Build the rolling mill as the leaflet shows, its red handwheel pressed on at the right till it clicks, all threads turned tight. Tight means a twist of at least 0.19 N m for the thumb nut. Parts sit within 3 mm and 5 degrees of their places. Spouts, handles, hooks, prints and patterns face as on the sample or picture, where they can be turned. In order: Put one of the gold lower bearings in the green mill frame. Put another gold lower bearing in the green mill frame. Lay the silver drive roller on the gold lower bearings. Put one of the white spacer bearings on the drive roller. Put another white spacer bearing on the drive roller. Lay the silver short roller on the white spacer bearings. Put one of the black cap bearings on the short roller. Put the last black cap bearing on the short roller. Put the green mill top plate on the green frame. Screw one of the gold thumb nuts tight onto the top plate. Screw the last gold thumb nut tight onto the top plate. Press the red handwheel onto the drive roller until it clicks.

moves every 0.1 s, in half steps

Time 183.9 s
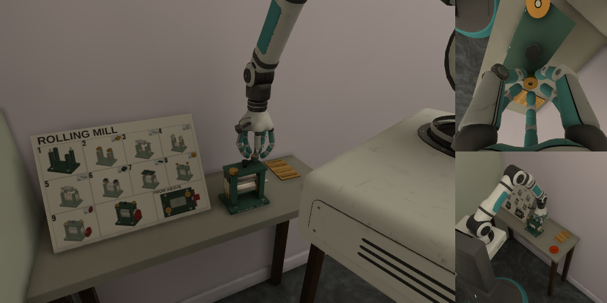C527 R523596444500600500490500599033t500475647i524492646m515520647r486520646l476492647e548452387

R502498499500396500500
R502498499500394500500
R502498499500394500500
R501498497500396500500
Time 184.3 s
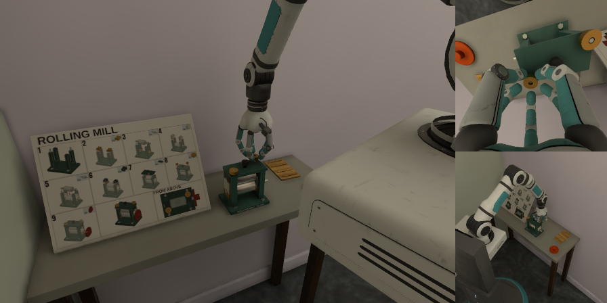C527 R523596444500600500428500570034t500475647i524492646m515520647r486520646l476492647e548452387

R502500499500396500500
R502500499500394500500
R502498499500394500500
R501496497502394499500
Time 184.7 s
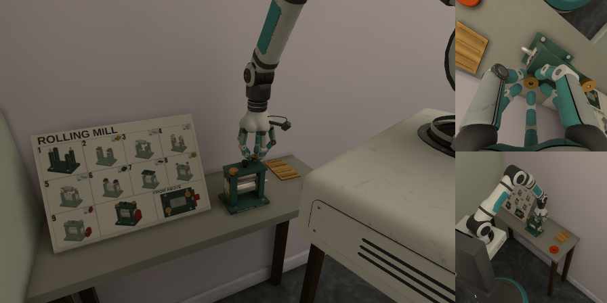C527 R523596444500600500400500498034t500475647i524492646m515520647r486520646l476492647e548452387

R501498497502396499500
R501498497500396500500
R502498499500394500500
R502498499500394500500
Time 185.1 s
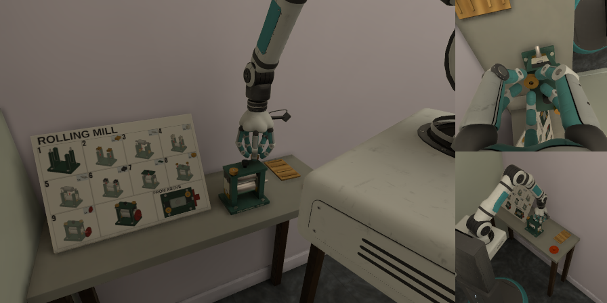C527 R523596444500600500440500420034t500475647i524492646m515520647r486520646l476492647e548452387

R502498499500396500500
R502498499500396500500
R502500499500396500500
R501500497500422500500
